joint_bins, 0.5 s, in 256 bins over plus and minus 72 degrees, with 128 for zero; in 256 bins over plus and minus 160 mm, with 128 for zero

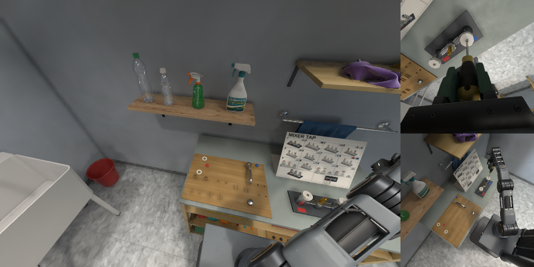R joints 51 58 39 -1 87 -25, 443 -477 278, -6 3 -100, -44 -90 0, 31. Torso joints 554. Base. Camera 21 184 808, 72 16 -68, 21 -98 0

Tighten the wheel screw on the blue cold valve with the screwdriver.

132 128 128 134 128 213 59 128 128 128 128
